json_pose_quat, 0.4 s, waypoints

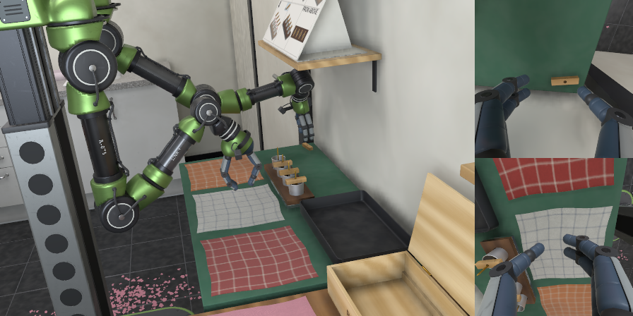R 424 -147 117, 3 0 -100, -100 4 -3, 29, tips 0 -24 146, 12 22 147, -12 22 147. L 737 299 71, 10 1 -99, -1 100 1, 74, tips 0 46 145, 12 -45 147, -12 -45 147. Base. Camera 260 -1405 695, 12 92 -37, 98 -16 -10
{"right": {"position": [0.424, -0.147, 0.117], "rotation": [0.014, -0.695, 0.719, -0.011], "gripper": 0.029, "thumb": [0.000, -0.024, 0.146], "index": [0.012, 0.022, 0.147], "middle": [-0.012, 0.022, 0.147]}, "left": {"position": [0.737, 0.299, 0.071], "rotation": [0.050, -0.006, 0.999, 0.004], "gripper": 0.074, "thumb": [0.000, 0.046, 0.145], "index": [0.012, -0.045, 0.147], "middle": [-0.012, -0.045, 0.147]}, "base": [0.000, 0.000, 0.000]}

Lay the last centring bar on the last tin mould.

{"right": {"index": [0.012, 0.022, 0.146]}, "left": {"position": [0.753, 0.327, 0.032], "rotation": [0.057, -0.086, 0.995, 0.005]}}
